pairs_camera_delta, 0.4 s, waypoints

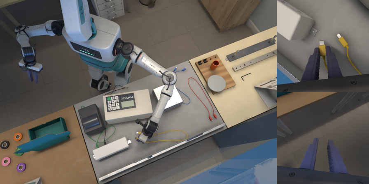R -729 -78 1366, -25 64 73, -95 -29 -7, 24. L 6 326 1362, -29 48 83, 44 -70 56, 16. Base. Camera 1458, -1 -34 -94

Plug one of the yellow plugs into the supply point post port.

R: position x=+0 y=+0 z=+0 | L: position x=-16 y=-19 z=-10 rotation rx=-9.3 ry=+18.2 rz=+22.6 grip=-8 | base forward=+0 left=+0 turn_left=+0.0
